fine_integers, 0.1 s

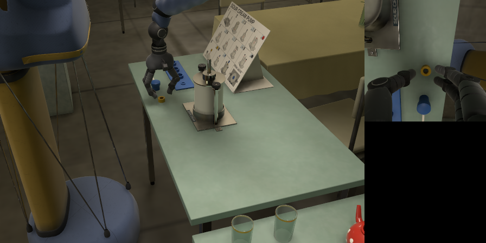R 433 -29 50, 0 0 -100, -99 -13 1, 43, tips 0 -34 176, 15 32 178, -15 32 178. Base. Camera 336 -1520 876, 10 83 -55, 99 -14 -3
43305,-2903,5044,23552,-20726,-45,4338,0,-3387,17634,1517,3196,17818,-1517,3207,17812,0,0,0

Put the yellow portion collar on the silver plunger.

43298,-2790,4499,23628,-20649,-71,4317,0,-3391,17627,1517,3181,17820,-1517,3282,17800,-2,-3,-1
